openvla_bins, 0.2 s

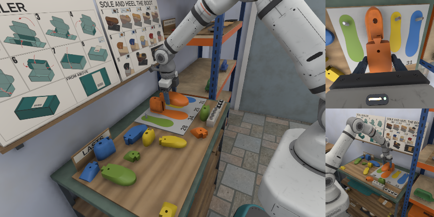R 42 -55 845, 15 76 63, 46 -62 64, 69. Base. Camera 501, -7 -86 -51

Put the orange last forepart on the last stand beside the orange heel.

127 130 128 128 128 128 137 128 128 128
